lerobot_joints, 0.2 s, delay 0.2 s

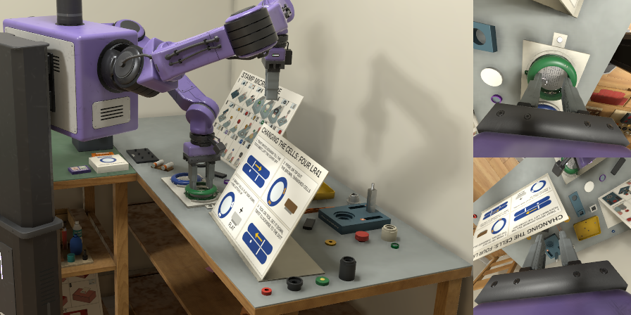R joints 156 65 36 115 80 108 -135, 431 -323 338, 0 0 -100, 68 74 0, 28. L joints 92 -11 59 81 78 70 -41, 383 -123 45, 0 0 -100, -93 36 0, 39. Torso joints 790. Base. Camera -912 -1469 742, 69 65 -31, 69 -72 4
{"right_j1.pos": 155.7, "right_j2.pos": 65.2, "right_j3.pos": 36.0, "right_j4.pos": 114.6, "right_j5.pos": 79.7, "right_j6.pos": 108.2, "right_j7.pos": -135.0, "right_grip.pos": 30, "left_j1.pos": 92.1, "left_j2.pos": -10.8, "left_j3.pos": 59.0, "left_j4.pos": 81.3, "left_j5.pos": 78.2, "left_j6.pos": 69.7, "left_j7.pos": -41.0, "left_grip.pos": 41, "t1.pos": 789.7, "forward.pos": 0.0, "left.pos": 0.0, "turn_left.pos": 0.0}

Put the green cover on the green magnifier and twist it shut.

{"right_j1.pos": 155.7, "right_j2.pos": 65.3, "right_j3.pos": 36.0, "right_j4.pos": 114.6, "right_j5.pos": 79.7, "right_j6.pos": 108.2, "right_j7.pos": -135.0, "right_grip.pos": 30, "left_j1.pos": 91.1, "left_j2.pos": -11.1, "left_j3.pos": 58.5, "left_j4.pos": 80.5, "left_j5.pos": 77.9, "left_j6.pos": 69.1, "left_j7.pos": -40.9, "left_grip.pos": 44, "t1.pos": 789.7, "forward.pos": 0.0, "left.pos": 0.0, "turn_left.pos": 0.0}
